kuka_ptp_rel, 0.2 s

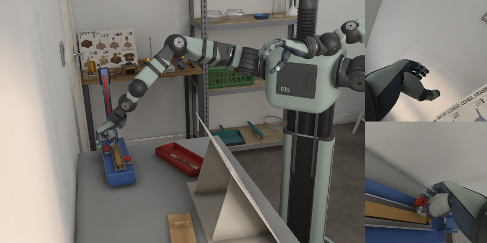R joints 122 46 8 70 41 -1 3, 509 -601 81, -1 0 -100, 38 -93 -1, 19, tips 11 23 104, 20 55 105, 5 54 104, -8 34 52. L joints 154 45 63 137 23 30 -32, 435 3 452, 59 -50 -64, -49 40 -77, 49, tips 12 -8 104, 17 -70 105, 4 -70 105, -11 -71 102. Torso joints 740. Base. Camera 1567 433 755, -78 -50 -37, -53 85 -4

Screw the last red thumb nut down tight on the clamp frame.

R: PTP_REL {A1 -7.17, A2 -5.22, A3 3.53, A4 -10.01, A5 9.77, A6 -7.61, A7 11.49}
R: GRIP(3.8)
R: SET_thumb({thumb_x 0.7, thumb_y 5.0, thumb_z -1.6})
R: SET_index({index_x -0.6, index_y -2.2, index_z -0.9})
R: SET_middle({middle_x 0.1, middle_y -1.5, middle_z -0.5})
R: SET_ring({ring_x 0.0, ring_y 0.0, ring_z -1.2})
L: PTP_REL {A1 0.17, A2 -0.05, A3 0.06, A4 0.12, A5 0.15, A6 0.04, A7 0.23}
L: GRIP(49.5)
